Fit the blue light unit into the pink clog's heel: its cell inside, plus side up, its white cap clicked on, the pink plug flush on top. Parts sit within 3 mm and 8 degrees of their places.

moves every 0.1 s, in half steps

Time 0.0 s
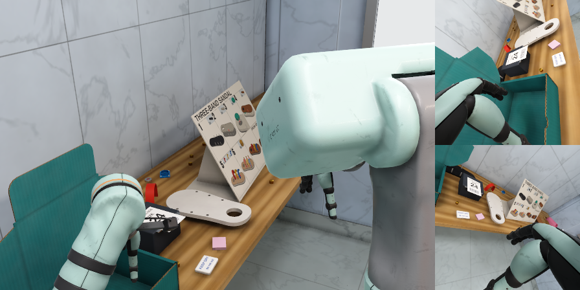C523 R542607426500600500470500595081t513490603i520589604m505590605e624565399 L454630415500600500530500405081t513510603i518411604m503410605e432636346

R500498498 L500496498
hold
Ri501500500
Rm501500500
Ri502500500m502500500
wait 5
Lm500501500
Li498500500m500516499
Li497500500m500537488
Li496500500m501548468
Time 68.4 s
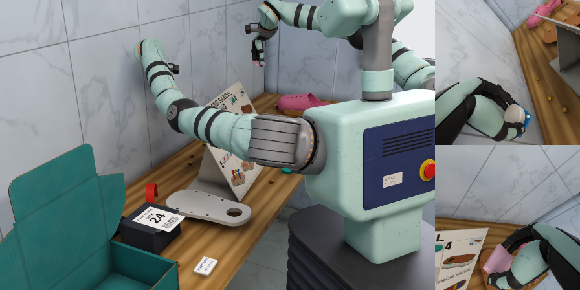C523 R530586624500600500482500598041t512511605i520564605m506564605e600554565 L452608596500600500488500401029t513482605i520441605m506440605e475595512

L508454502
L506476500
L504490498
Lt501492499
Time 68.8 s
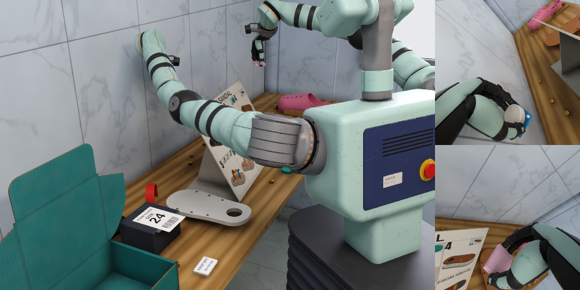C523 R530586624500600500482500598041t512511605i520564605m506564605e600555565 L452604597500600500488500401029t513482605i520441605m506440605e476590514

hold
hold
Rt501510499
L504498494
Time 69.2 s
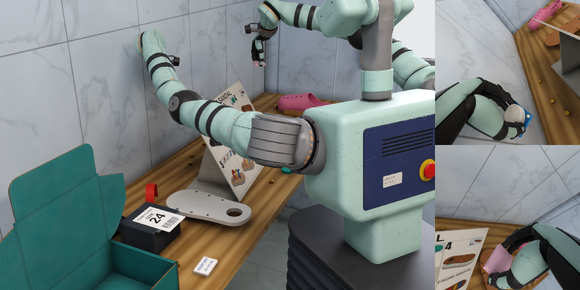C523 R530586624500600500482500598041t513511605i520564605m506564605e600554565 L452604597500600500488500401029t514482605i520441605m506440605e476590514

hold
hold
hold
B501499500
B503495500
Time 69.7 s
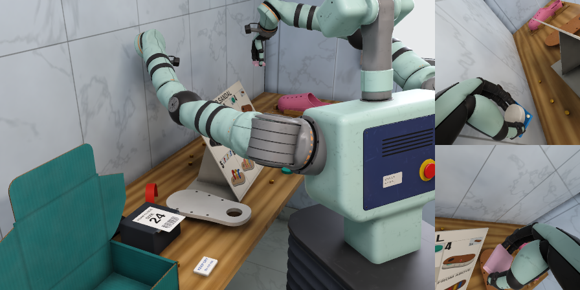C523 R530586624500600500482500598041t513511605i520564605m506564605e600555565 L452604597500600500488500401029t514482605i520441605m506440605e476590514

B505488500
R506500502500500500500 B508482500
B512476500
L510496500 B515470500
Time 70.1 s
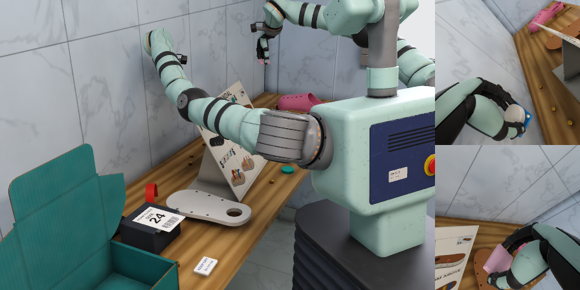C523 R537586632500600500482500598041t513511605i520564605m506564605e606555571 L459604604500600500488500401029t514482605i520441605m506440605e481590520

B517465501
B519460501
B522455500
B524451500
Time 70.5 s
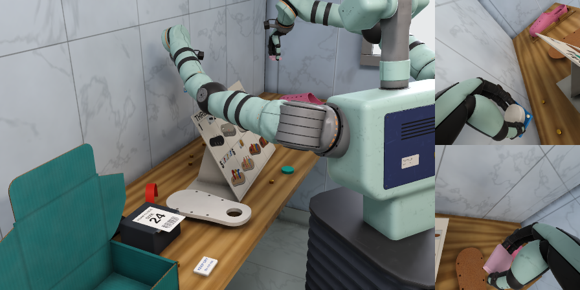C523 R549586647500600500482500598041t513511605i520564605m506564605e618555586 L472604620500600500488500401029t514482605i520441605m506440605e494591535

B526448500
B527444500
B528441500
B530439501
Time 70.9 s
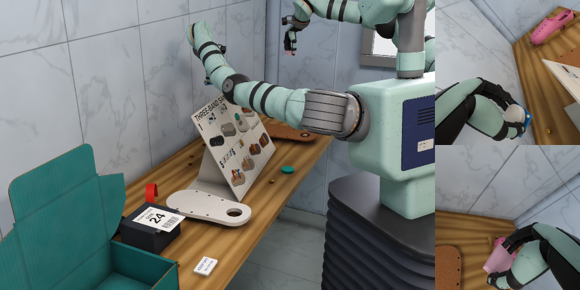C523 R567586669500600500482500598041t513511605i520564605m506564605e635555607 L490605641500600500488500401029t514482605i520441605m506440605e511591556

B531437501
B531436500
B531436500
B531436500
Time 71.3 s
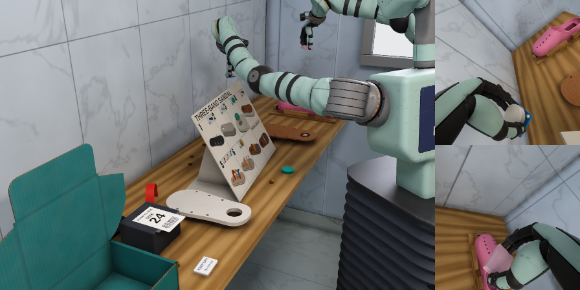C523 R587586693500600500481500598041t513511605i520564605m506564605e655555631 L510605666500600500489500401029t514482605i520441605m506440605e531591579

B531437501
B530438501
B529440500
B528442500
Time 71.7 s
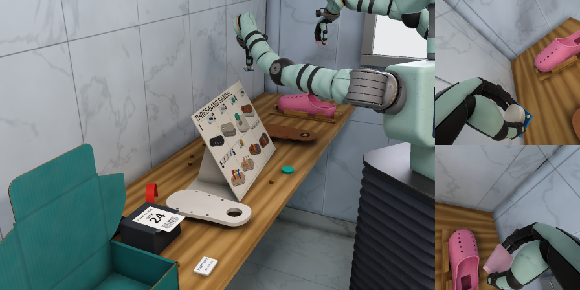C523 R606586717500600500481500598041t513511605i520564605m506564605e674555654 L529605689500600500489500401029t514482605i520441605m506440605e550591603

B527445500
B525449500
B523453500
B521458501
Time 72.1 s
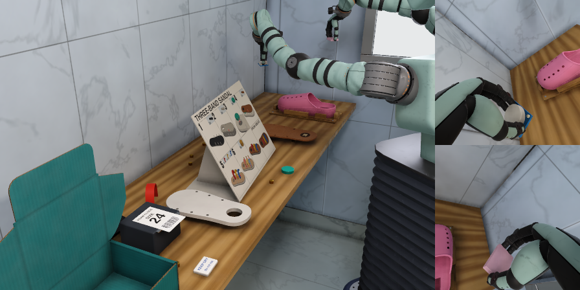C523 R622586736500600500481500598041t513511605i520564605m506564605e690555674 L545605708500600500489500401029t514482605i520441605m506440605e566591623

B518463501
B516467500
B513473500
B510479500
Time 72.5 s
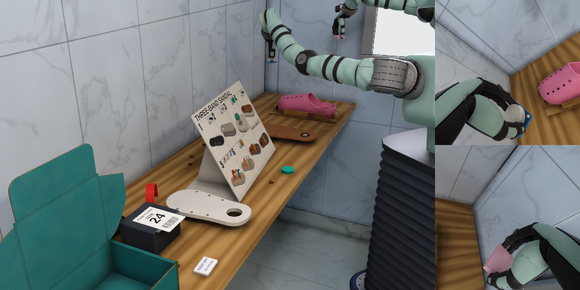C523 R632586747500600500481500598041t513511605i520564605m506564605e701554687 L554605719500600500489500401029t514482605i520441605m506440605e576591635

B507485500
B505491500
hold
hold
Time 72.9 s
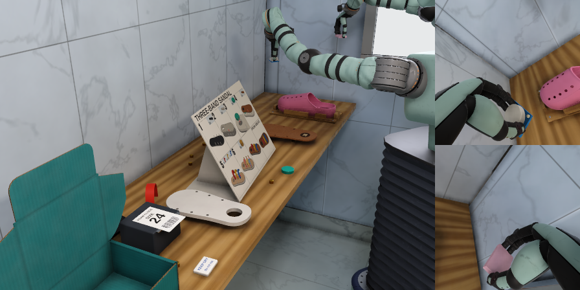C523 R634586750500600500481500598041t513511605i520564605m506564605e704554691 L556605722500600500489500401029t514482605i520441605m506440605e580591639

hold
hold
hold
hold
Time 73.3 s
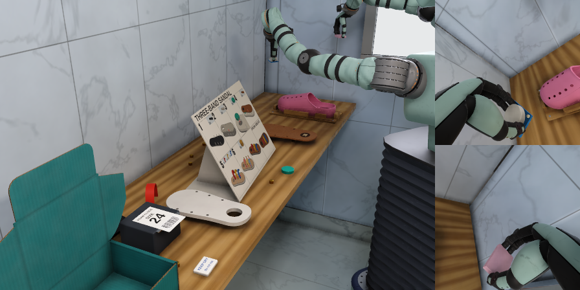C523 R633586750500600500481500598041t513511605i520564605m506564605e703555691 L556605722500600500489500401029t514482605i520441605m506440605e579591639

hold
hold
hold
L506498496500494500500
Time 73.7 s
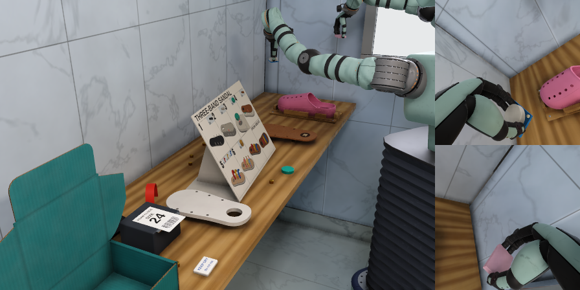C523 R633586750500600500481500598041t513511605i520564605m506564605e703555691 L556605722500600500490500401029t514482605i520441605m506440605e579591639

L512500496500486500500
L524506498500480500500
L538514500500474500500t500491498
L558524502500470500500t500490498
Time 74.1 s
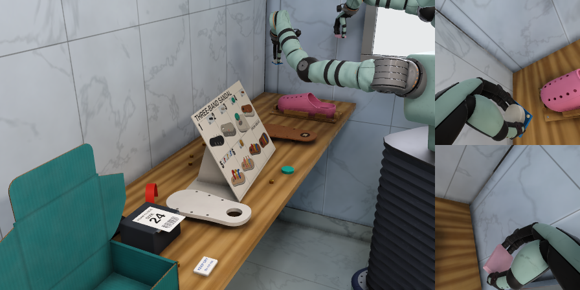C523 R633586750500600500481500598041t513511605i520564605m506564605e703555691 L561608722500600500507500400029t513482605i520441605m506440605e579598638

L576534504500468500500t500489497i499504499m499505498
L584540504500470500500
L586542504500472500500
L586542504500474500500t500490498i499505499m500506499
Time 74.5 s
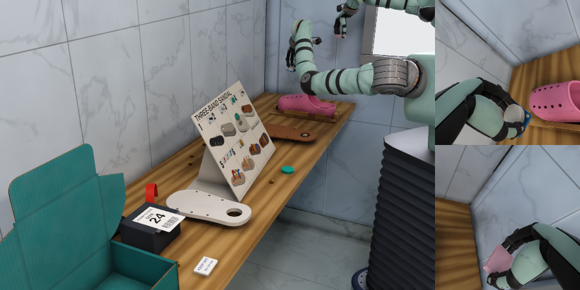C523 R633586750500600500481500598041t513511605i520564605m506564605e703555691 L579617723499600500529500404028t513481604i520441605m505440605e583610638

L586542504500476498500
L586544504500476498500
L584546504498476500500
L582548504498474500500
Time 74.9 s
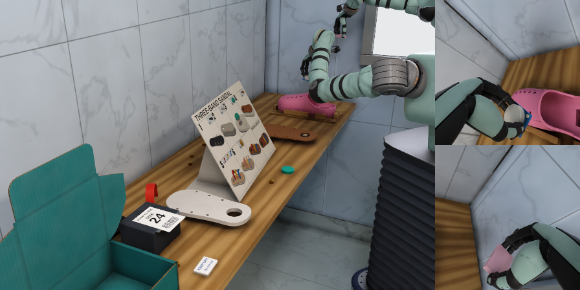C523 R633586750500600500481500598041t513511605i520564605m506564605e703555691 L598628725500600500547500412028t513481604i520441605m505440606e591619640

L582548504500474500500
L578550504500472500500
L572554504500470500500e550518514
L554548502500472500500e534506512
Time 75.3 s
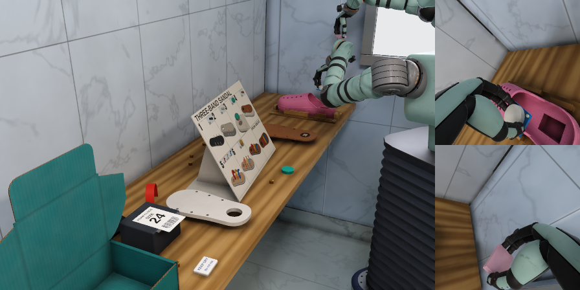C523 R634586750500600500481500598041t513511605i520564605m506564605e703555691 L614640726500600500565500424028t513481604i520441605m505440606e603625643

L536538500500474500500e526502508
L520528498500480498500
L508518496500486500500
L502508496
